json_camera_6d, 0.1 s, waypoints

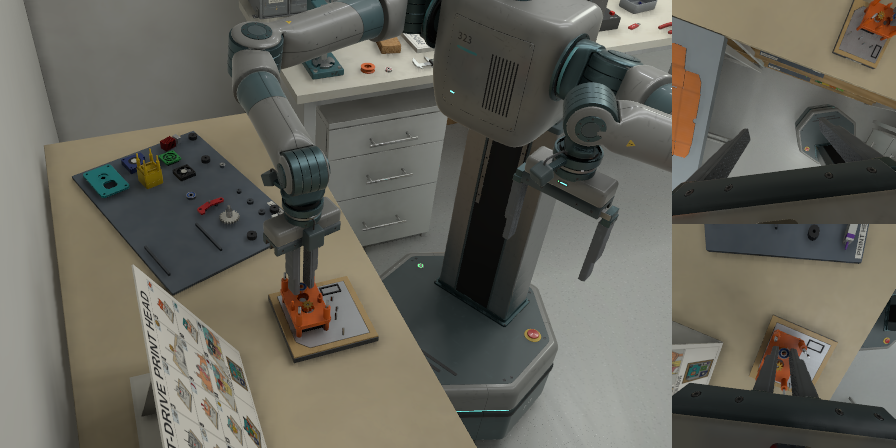R -64 108 1331, -4 75 66, 82 -35 45, 20. L 342 43 1178, -4 75 66, -74 -46 49, 128. Base. Camera 1043, 4 -75 -66
{"right": {"position": [-0.064, 0.108, 1.331], "rotation": [-0.568, -0.565, 0.598, 0.822, -0.350, 0.450], "gripper": 0.020}, "left": {"position": [0.342, 0.043, 1.178], "rotation": [-0.671, 0.469, -0.575, -0.741, -0.464, 0.485], "gripper": 0.128}, "base": [0.000, 0.000, 0.000]}

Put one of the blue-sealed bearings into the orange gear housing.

{"right": {"position": [-0.060, 0.119, 1.333], "rotation": [-0.562, -0.568, 0.601, 0.826, -0.346, 0.445], "gripper": 0.000}, "left": {"position": [0.342, 0.043, 1.178], "rotation": [-0.671, 0.468, -0.575, -0.741, -0.464, 0.486], "gripper": 0.128}, "base": [0.000, 0.000, 0.000]}
